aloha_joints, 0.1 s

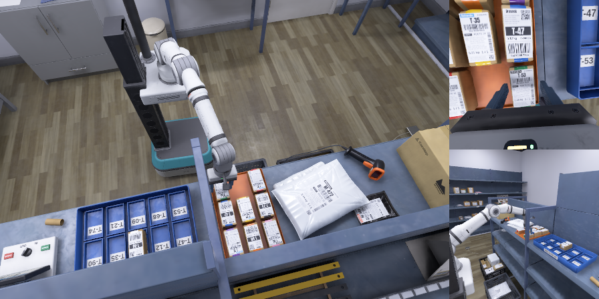R joints 75 57 50 -9 64 14, 227 -738 69, -9 -19 -98, -99 -7 10, 68. Torso joints 547. Base. Camera 194 -1120 1112, 6 47 -88, 99 -16 -1
[1.308, 0.991, 0.872, -0.150, 1.123, 0.239, 0.62, 0.547, 0.000, 0.000, 0.000]

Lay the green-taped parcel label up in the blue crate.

[1.321, 1.019, 0.876, -0.106, 1.083, 0.208, 0.62, 0.547, 0.000, 0.000, 0.001]
